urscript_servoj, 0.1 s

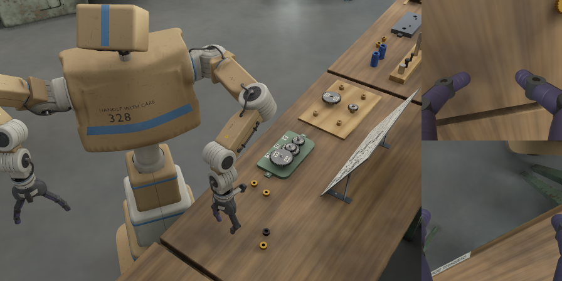R joints -27 141 22 126 -49 25 68, 316 -356 237, 0 0 -100, 0 100 0, 126, tips 0 -74 146, 0 74 147. L joints 98 16 -115 83 -68 9 2, 430 184 95, 0 0 -100, 91 41 0, 48, tips 0 34 146, 0 -31 147. Torso joints 553. Base. Camera 1275 -30 1308, -71 16 -69, 28 96 -6
servoj([-0.4635, 2.4667, 0.3764, 2.2063, -0.8569, 0.4410, 1.1955]) # right
rq_move(0) # right
set_thumb([0.000, -0.074, 0.146]) # right
set_index([0.000, 0.074, 0.147]) # right
servoj([1.7068, 0.2806, -2.0055, 1.4546, -1.1815, 0.1649, 0.0353]) # left
rq_move(158) # left
set_thumb([0.000, 0.034, 0.146]) # left
set_index([0.000, -0.031, 0.147]) # left
set_torso([0.553])
set_base([0.000, 0.000, 0.0000])

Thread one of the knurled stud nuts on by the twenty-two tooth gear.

servoj([1.7069, 0.3462, -2.0431, 1.3483, -1.1710, 0.2091, -0.0754]) # left
rq_move(191) # left
set_thumb([0.000, 0.029, 0.145]) # left
set_index([0.000, -0.021, 0.145]) # left
